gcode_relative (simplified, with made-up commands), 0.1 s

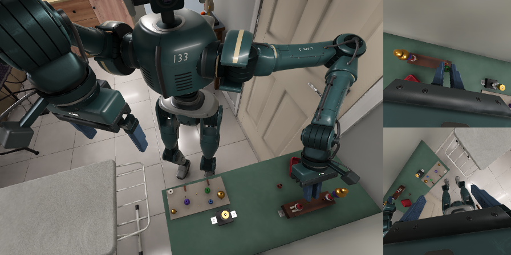R 416 25 1321, 0 0 -100, 0 -100 0, 110. L 317 515 1014, 43 27 -86, 53 -85 0, 15. Base. Camera 538 243 1609, -52 -22 -82, -29 96 -8

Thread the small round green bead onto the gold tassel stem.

T2 G91 G1 X2.5 Y1.8 Z-1.0 A0.0 B0.0 C0.0 S0.4
